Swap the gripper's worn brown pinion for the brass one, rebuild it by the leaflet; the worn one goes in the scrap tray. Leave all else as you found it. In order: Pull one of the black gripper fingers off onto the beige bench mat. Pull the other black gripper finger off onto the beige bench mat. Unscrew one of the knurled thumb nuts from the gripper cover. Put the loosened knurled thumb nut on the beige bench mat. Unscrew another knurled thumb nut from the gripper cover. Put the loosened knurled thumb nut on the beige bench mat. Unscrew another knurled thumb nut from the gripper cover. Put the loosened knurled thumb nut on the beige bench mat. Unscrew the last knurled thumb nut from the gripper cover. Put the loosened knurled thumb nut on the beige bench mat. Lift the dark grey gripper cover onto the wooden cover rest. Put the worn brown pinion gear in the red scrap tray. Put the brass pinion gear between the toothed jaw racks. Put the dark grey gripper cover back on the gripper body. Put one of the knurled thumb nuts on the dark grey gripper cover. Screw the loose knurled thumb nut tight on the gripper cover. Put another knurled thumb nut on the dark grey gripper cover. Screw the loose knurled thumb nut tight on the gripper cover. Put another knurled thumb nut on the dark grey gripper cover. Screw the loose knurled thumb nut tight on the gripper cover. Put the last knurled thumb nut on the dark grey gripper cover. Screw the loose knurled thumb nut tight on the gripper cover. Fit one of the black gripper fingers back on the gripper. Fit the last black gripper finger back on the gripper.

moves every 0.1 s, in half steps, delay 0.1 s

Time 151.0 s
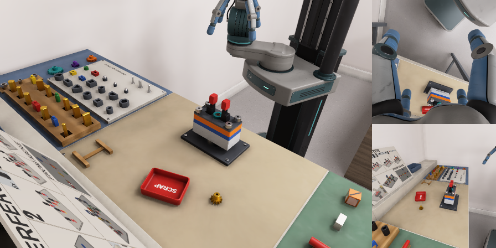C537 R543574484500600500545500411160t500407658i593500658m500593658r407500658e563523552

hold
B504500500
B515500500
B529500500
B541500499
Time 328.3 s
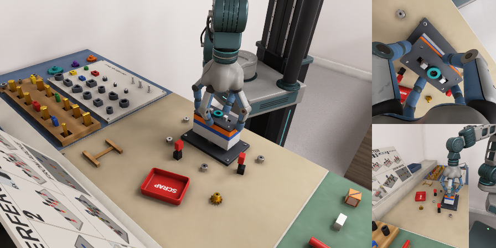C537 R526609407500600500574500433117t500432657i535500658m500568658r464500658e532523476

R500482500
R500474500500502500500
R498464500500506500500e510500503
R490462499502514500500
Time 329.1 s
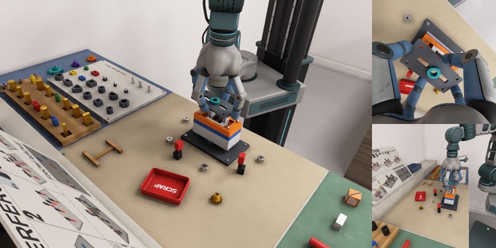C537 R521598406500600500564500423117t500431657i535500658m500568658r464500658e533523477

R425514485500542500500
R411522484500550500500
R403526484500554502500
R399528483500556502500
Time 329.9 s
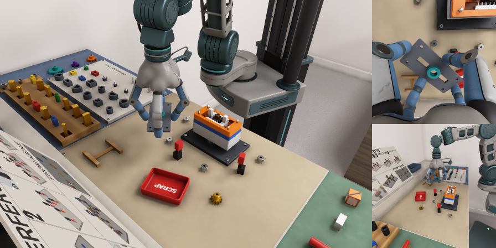C537 R484606400501600501496501400117t500431657i535500658m500568658r464500658e519528461

R398530481498558502500
R401530483498556502500
R407528484498552502500
R423526485500544502500
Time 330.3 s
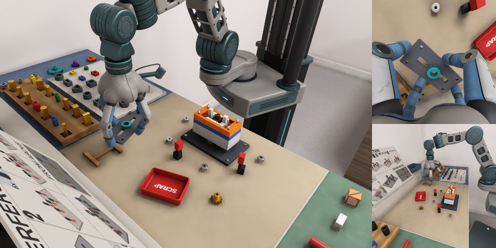C537 R463613396500600501456501410117t500431657i535500658m500568658r464500658e506536452

R441526488500536502500
R465526492498524502500
R482524495498514502500
R494512498498506500500
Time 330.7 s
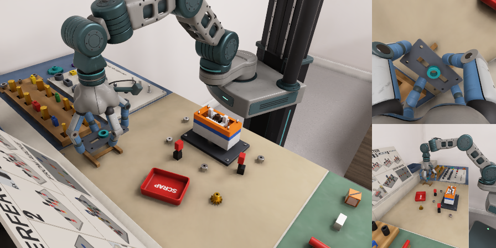C537 R450619394500600501433501426117t500431657i535500658m500568658r464500658e498544447

R498504498
hold
hold
R502510500
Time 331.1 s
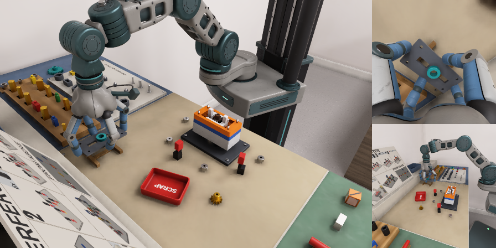C537 R448620394500600500431500427117t500431657i535500658m500568658r464500658e497545446

R502522500500500502500
R502530500
R502532500
R500528500
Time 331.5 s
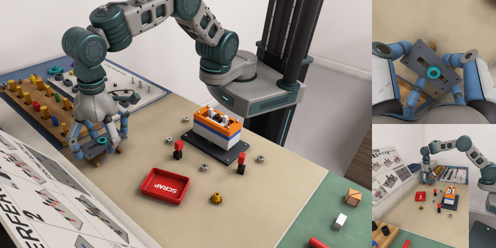C537 R449624394500600500431500428117t500431657i535500658m500568658r464500658e497545446

R500520500t500520500i472500487m500469497r529500487
Rt500507500i490500497m500489500r510500497
R500502500t500499500i501500500m500501500r499500500
Rt500497500i503500500m500503500r497500500
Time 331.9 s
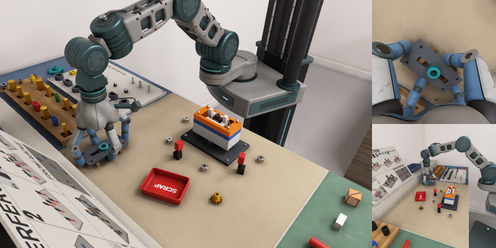C537 R449629394499600500431500427118t500431657i535500658m500568658r464500658e496546445

Rt500495500i505500500m500505500r495500500
Rt500484500i529500499m500517500r471500499
Rt500485500i540500499m500517500r461500499
Rt500494500i532500499m500509499r469500499
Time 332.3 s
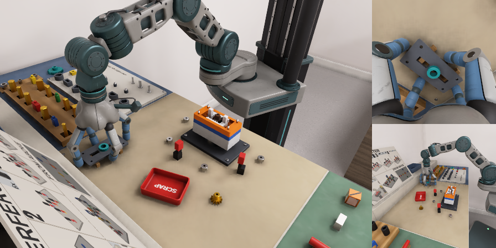C537 R449629394499600500431500427134t500423658i545500658m500576658r454500658e496546445

Rt500504500m500498499
Rt500508500i505500499m500492499
Rt500507500m500492500r499500500
hold
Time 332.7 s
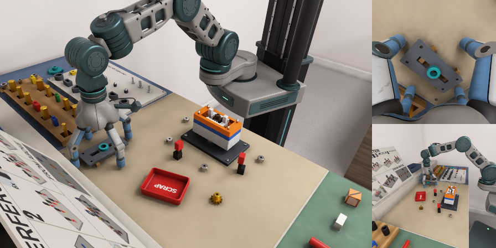C537 R449629394499600500431500427143t500420657i576500658m500582657r424500657e496546445

hold
hold
R500484500m500499500
R500468502t500506500i493500500m500494500r506500500
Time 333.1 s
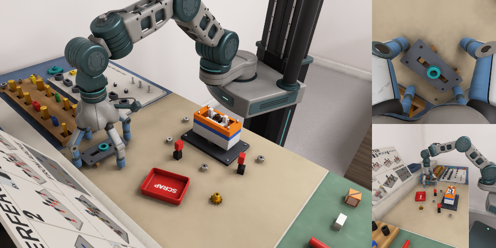C537 R449629394499600500431500427134t500424657i576500657m500577657r424500657e496546445

R506464502500504500500t500512500i487500500m500488500r512500500
R518468503500506498500t500512500i487500500m500488500r512500500
R536472506500512498500t500512500i487500500m500488500r512500500
R555470510500516500500t500512500i488500500m500488500r512500500
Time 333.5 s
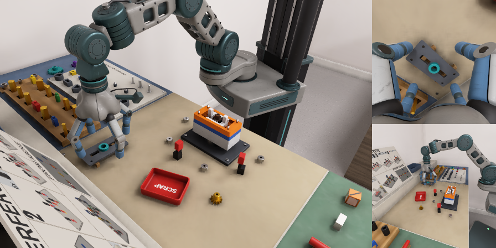C537 R450623394500600500430500429114t500434658i566500657m500567657r434500658e498544447

R577466515500522500500t500512500i488500500m500488500r512500500
R591464516500526500500t500512500i488500500m500488500r512500500
R597464518502528500500t500512500i488500500m500488500r512500500
R600464519502528498500t500512500i488500500m500488500r512500500
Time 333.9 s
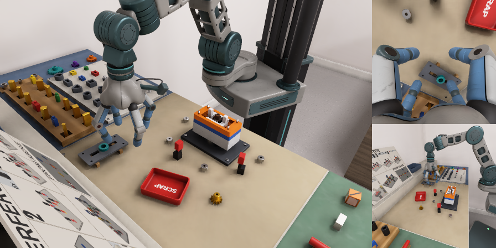C537 R468615397499600499418499443082t500451658i550500657m500552658r449500658e510534452

R602464519502526498500t500512500i488500500m500488500r512500500
R602464519500528498500t500512500i488500500m500488500r513500500
R601464517500528500500t500512500i488500500m500488500r513500500
R599464517502528500500t500513500i488500500m500488500r513500500
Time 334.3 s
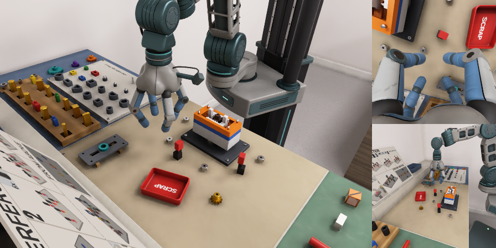C537 R489607401499600499408499461052t500466658i535500657m500537658r464500658e525527460

R599464517502528498500t500512500i488500500m500487500r513500500
R599466517502528498500t500506500i489500500m500488500r508500500
R595468518502526498500t500504500i495500500m500494500r506500500
R587474516500524498500t500502499m500499499r502500499
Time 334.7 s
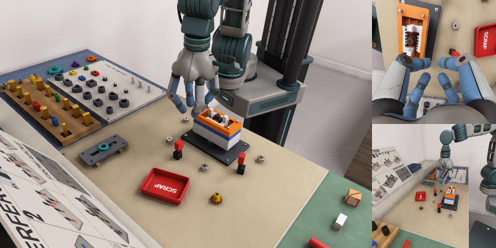C537 R511600404499600500402499480025t500479658i522500658m500523658r477500658e538524469

R571486513500520498500t500506497i493500496m500493496r509500496
R553500510502514498500t500501500i498500500m500497500r502500500
R532514506502510500500t500499501
R516522503500506500500
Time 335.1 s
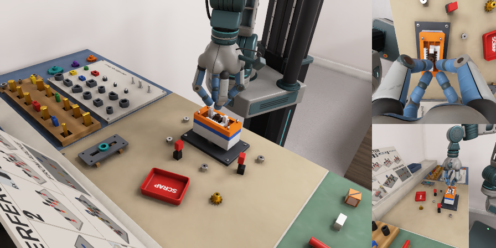C537 R524598407500600500400500493017t500482657i518500656m500519656r482500656e546523475

R504516500
R500506500
hold
hold
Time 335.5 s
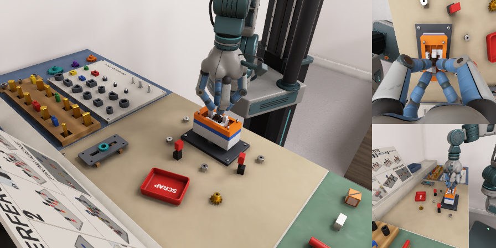C537 R526601407499600500400499495019t500481657i519500658m500519658r480500658e547523475

R500510500
R500520500
R500524502
R500524502
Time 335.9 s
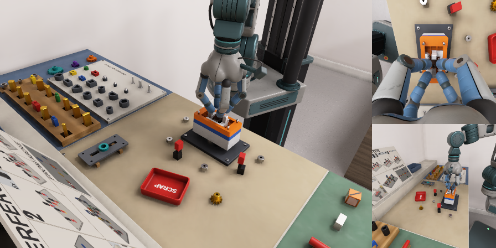C537 R526603407499600500400499495019t500481657i519500658m500519658r480500658e547523475

R500522500
R500520500
R500512500
hold
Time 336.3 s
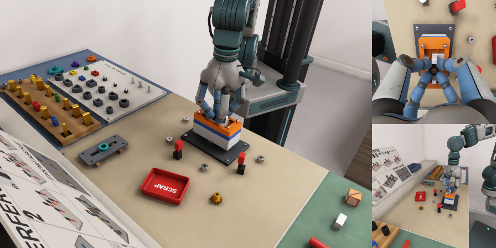C537 R526608407500600500400500495019t500481657i519500658m500519658r480500658e547523474

Rt500505500i495500500m500495500r505500500
hold
Rt500505500i495500500m500495500r505500500
Rt500500499i495500500m500499500r499500500
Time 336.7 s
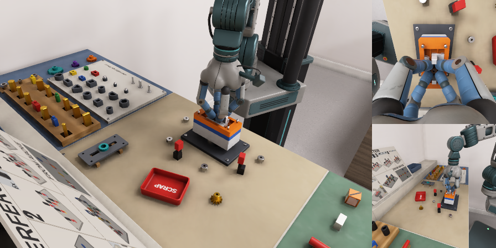C537 R526608407500600500400500495012t500485658i516500658m500516658r484500658e547523473

Rt500501500i499500500m500499500r501500500
Rt500504498i495500497m500494497r506500497
R500504502502500498500t500506498i493500496m500491496r510500496
hold
Rr508500496
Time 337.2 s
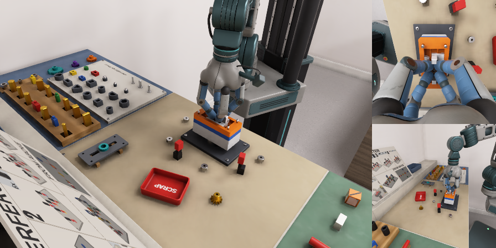C537 R526608407500600500400500495009t500486657i514500657m500515657r485500657e547523473

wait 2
R500500500
R500496500
R500492500
R500488500
R500484500
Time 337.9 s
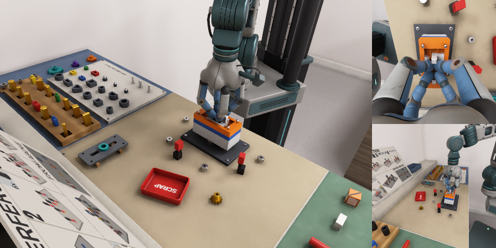C537 R526607407500600500400500495009t500486657i514500657m500515658r485500657e547523473

R500482500
R500482502
R498480502
R498472500
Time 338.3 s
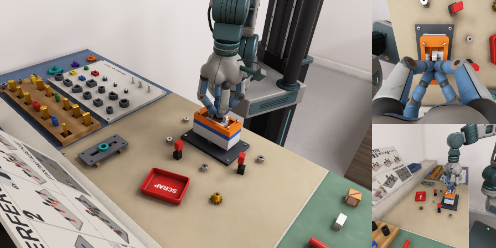C537 R526604407500600500400500495009t500486657i514500657m500515658r485500657e547523474

R498470498
R491478489500498500500
R482492475500494500500
R467506458500488500500
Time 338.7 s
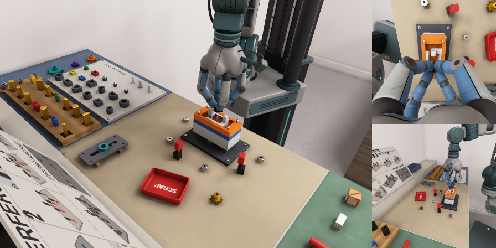C537 R525598406500600500400500494009t500486657i514500657m500515658r485500657e547523474

R456516443500484500500
R445526428500480500500
R438534418500478500500
R434536412498476500500
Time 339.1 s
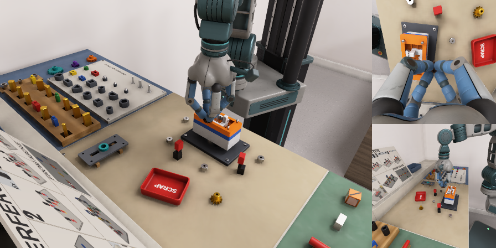C537 R516601395500600501401501484009t500486657i514500657m500515658r485500657e540525461

R432536412498476500500
R434536414498476502500
R436538418498478502500
R447534429496480500500
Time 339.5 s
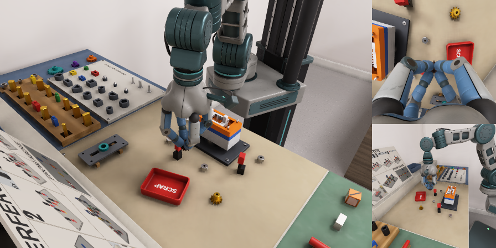C537 R502609377501600502406501467009t500486657i514500657m500515658r485500657e528534442

R456532443496484500500
R472530464496490502500
R487526481498494502500
R495514492
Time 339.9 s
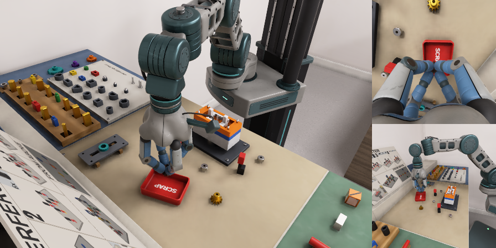C537 R493616365500600501410501456009t500486657i514500657m500515658r485500657e521545430

R498504498498498500500
hold
hold
hold
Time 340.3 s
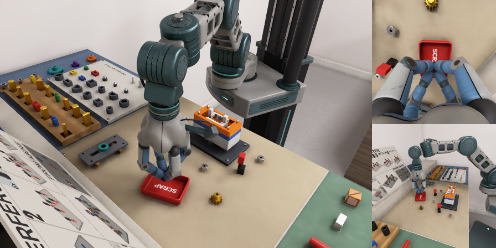C537 R492618364500600500411500454009t500486657i514500657m500515658r485500657e521546430

hold
R496510500
R492522501
R492528501
R494528500
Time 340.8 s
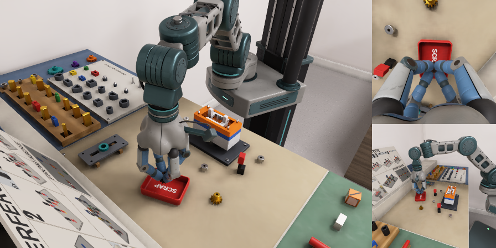C537 R491620364500600500411500454009t500486657i514500657m500515658r485500657e520547429

R498526500
R500524500t500503499i495500498m499494497r505500498
R500514502t500501499i498500499m500498499r502500499
Rt500499500i501500500m500501500r499500500
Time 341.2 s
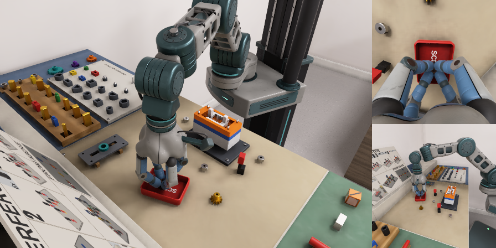C537 R491626364500600500411500455009t500486657i514500657m500515658r485500657e519548429

Rt500497500i503500500m500503500r497500500
R500502500t500495500i505500500m500505500r495500500
Rt500494500i506500500m500506500r494500500
Rt500496500m500504500r497500500
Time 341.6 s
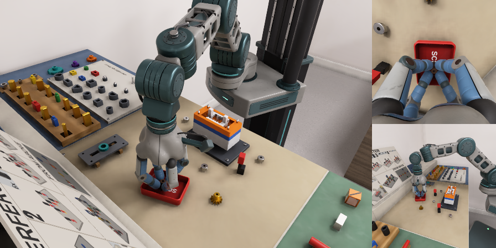C537 R491627364500600500411500455015t500483657i517500658m500518658r482500657e519548429

hold
Ri501500500
hold
hold
R500484500
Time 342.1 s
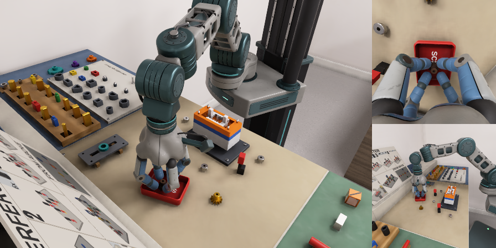C537 R491627364500600500411500455023t500479657i521500658m500521658r479500657e519548429

R500470500t500498500i501500500m500501500r498500500
R506468500500504500500
R512474497500506500500
R528480492500510500500
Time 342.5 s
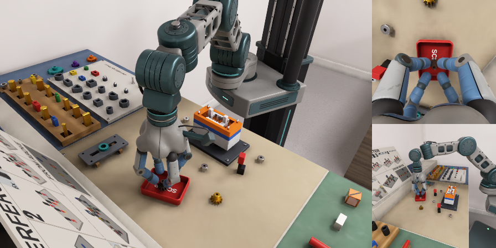C537 R492621364500600500410500456026t500477657i522500658m500522658r478500657e520547429

R545482489500516500500
R567484481500524500500
R583484476500530500500
R589488476502530500500
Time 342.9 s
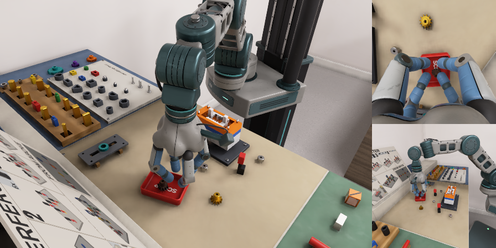C537 R502618360500600500405500469026t500477657i522500658m500522658r477500658e525545429

R585490478502528500500
R569496481500524500500
R551502487498518500500
R532510494500512500500
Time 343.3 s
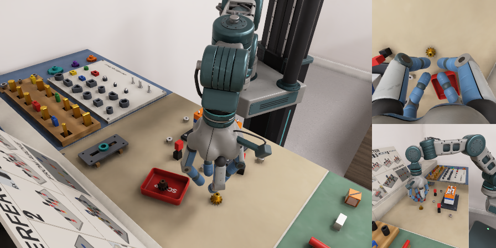C537 R519616356500600500401500488026t500477657i522500658m500522658r477500658e535545426

R516514497
R506512498500502500500
hold
hold
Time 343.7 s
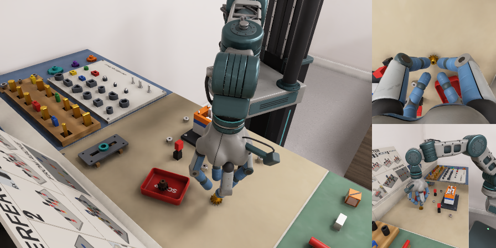C537 R522618355500600500400500492026t500477657i522500658m500522658r477500658e538545425

hold
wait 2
R500512502500496498500
R500524502500492498500
R500532502500492500500
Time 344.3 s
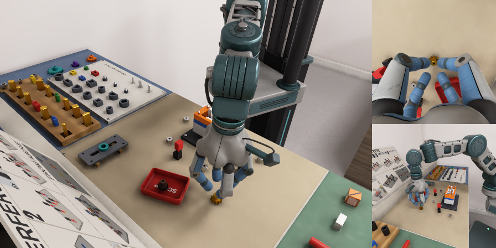C537 R522620355500600500400500490026t500477657i522500658m500522658r477500658e537545425

R500534502500494500500
R500530500
R498522500
R500512500
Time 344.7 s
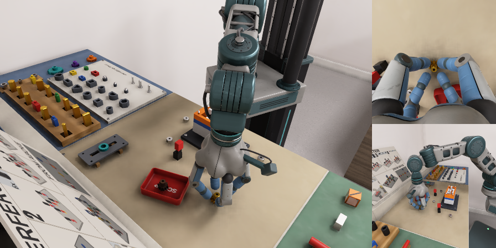C537 R522627355500600501401500487026t500477657i522500658m500522658r477500658e537546424

hold
hold
Rt500505500i494500500m500494500r505500500
hold
Rt500505500i494500500m500494500r505500500
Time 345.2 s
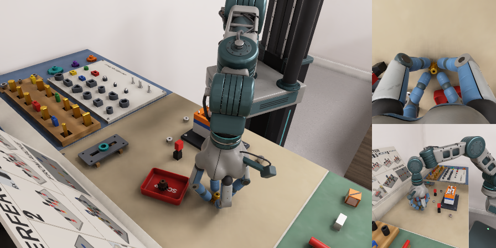C537 R522628355500600500401500487024t500478657i521500658m500521658r478500658e537547424

Rt500505500i494500500m500494500r505500500
Rt500505500i494500500m500494500r505500500
Rt500505500i494500500m500496500r505500500
Rt500502499i497500498m500496498r503500498
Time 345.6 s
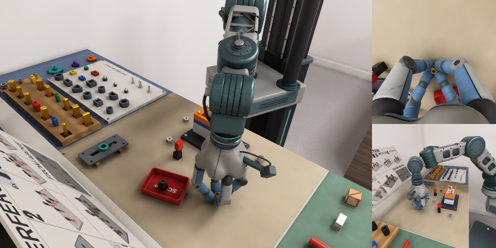C537 R522628355500600500401500487011t500485658i514500658m500515659r484500658e537547424

Rt500504497i492500495m500491495r507500496
Rt500505497i491500494m500490494r508500495
Rm500491495
Ri492500496
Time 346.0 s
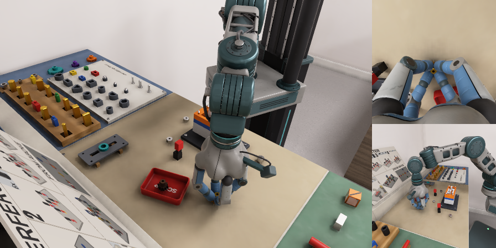C537 R522628355500600500401500487009t500485657i513500658m500514658r485500657e537547424

hold
hold
R500486502
R500472506
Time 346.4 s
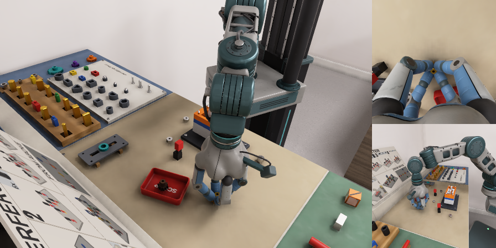C537 R522628355500600500401500487009t500486657i513500657m500514658r485500657e537547424

R501464520
R503462538500502500500
R504456558
R503450574500504500500e517442569
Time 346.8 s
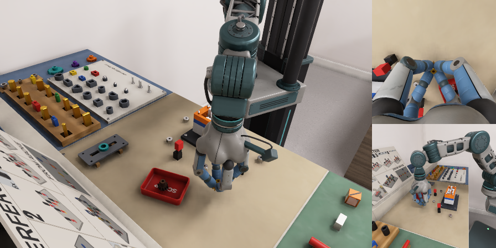C537 R523620361500600500401500488009t500486657i513500657m500514658r485500657e537542429

R504448588500504500500
R506446594502504500500
R506444596502504500500
R504444596502506500500
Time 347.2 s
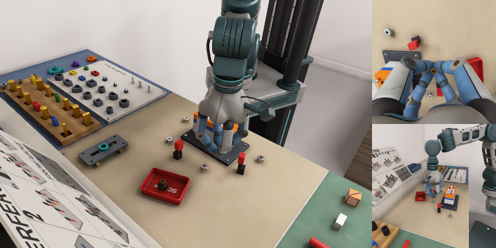C537 R524609379500600499400500490009t500486657i513500657m500514658r485500657e541530445

R504448594
R504452590502504500500
R503462578504504500500
R504474564504504498500
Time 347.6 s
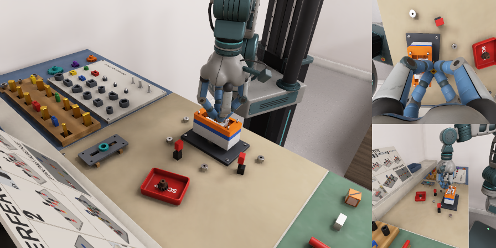C537 R525599398500600499400500494009t500486657i513500657m500514658r485500657e545524466

R503494544
R502508530502502500500
R501522516
R500528506
